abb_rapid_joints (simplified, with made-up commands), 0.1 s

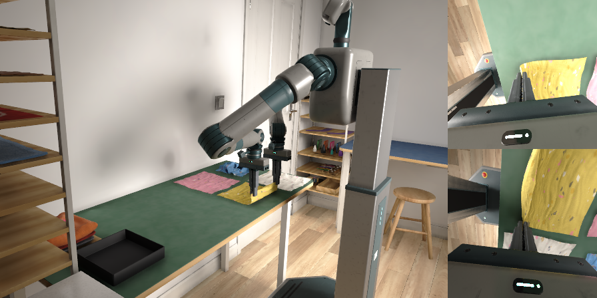R joints 72 7 -124 121 -124 70 33, 309 6 836, -4 0 -100, 100 2 -4, 3. L joints 39 49 -87 133 44 -87 -5, 311 210 836, -4 0 -100, 100 1 -4, 3. Torso joints 856. Base. Camera -464 1469 1396, 58 -78 -24, -80 -61 2
T_ROB_R: MoveAbsJ [72.2,7.3,-123.6,120.8,-123.9,69.6,33.4], v10, fine, tool0;
T_ROB_R: g_MoveTo 2.6;
T_ROB_L: MoveAbsJ [39.5,48.9,-87.0,133.5,43.9,-87.5,-4.6], v10, fine, tool0;
T_ROB_L: g_MoveTo 2.7;
Set_torso [856.2];
Set_base [0.0,0.0,0.0];

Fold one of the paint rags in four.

T_ROB_R: MoveAbsJ [76.3,9.3,-121.6,118.0,-114.0,65.2,25.0], v200, fine, tool0;
T_ROB_R: g_MoveTo 3.8;
T_ROB_L: MoveAbsJ [44.2,48.0,-84.2,130.2,54.3,-88.8,-8.0], v200, fine, tool0;
T_ROB_L: g_MoveTo 3.9;
Set_base [0.0,0.2,0.0];
